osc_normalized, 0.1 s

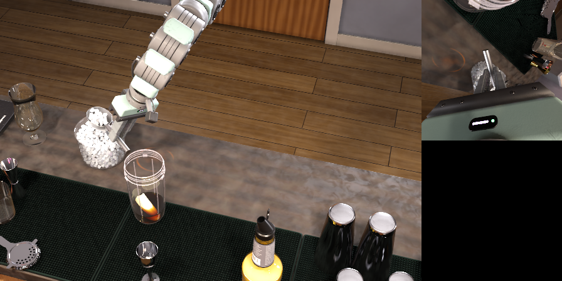R 770 -117 153, 7 -45 -89, 76 -55 34, 14. Base. Camera 1928 437 1361, -69 -18 -70, -24 97 -1

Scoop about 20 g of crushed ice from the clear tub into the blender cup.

[0.043, 0.043, 0.084, 0.026, -0.007, 0.024, 1.00, 0.000, 0.000, 0.000]
